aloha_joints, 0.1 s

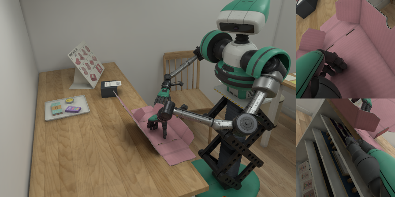R joints -39 59 12 112 120 -37 -84, 334 -276 796, 21 31 -93, 55 75 37, 30, tips 55 104 74, 27 144 96, 5 154 102, -18 145 97, -40 124 84. L joints 48 24 -45 83 73 -76 -49, 508 36 866, 1 -1 -100, -9 100 -1, 78, tips 17 1 124, 21 -93 125, 5 -91 124, -13 -93 122, -28 -94 107. Torso joints 281. Base. Camera 907 962 1605, -30 -83 -47, -93 36 -2
[0.845, 0.421, -0.780, 1.450, 1.266, -1.322, -0.850, 0.81, 0.017, 0.001, 0.124, 0.021, -0.093, 0.125, 0.005, -0.091, 0.124, -0.013, -0.093, 0.122, -0.028, -0.094, 0.107, -0.679, 1.030, 0.201, 1.963, 2.090, -0.641, -1.465, 0.31, 0.055, 0.104, 0.074, 0.027, 0.144, 0.096, 0.005, 0.154, 0.102, -0.018, 0.145, 0.097, -0.040, 0.124, 0.084, 0.281, 0.000, 0.000, 0.000]

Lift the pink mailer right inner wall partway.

[0.844, 0.406, -0.787, 1.401, 1.257, -1.304, -0.871, 0.79, 0.015, -0.001, 0.124, 0.021, -0.092, 0.125, 0.004, -0.092, 0.125, -0.013, -0.093, 0.122, -0.028, -0.094, 0.108, -0.555, 1.016, 0.073, 1.903, 2.061, -0.596, -1.452, 0.31, 0.056, 0.104, 0.074, 0.027, 0.144, 0.096, 0.004, 0.153, 0.102, -0.017, 0.144, 0.098, -0.041, 0.125, 0.083, 0.280, 0.000, 0.000, 0.000]
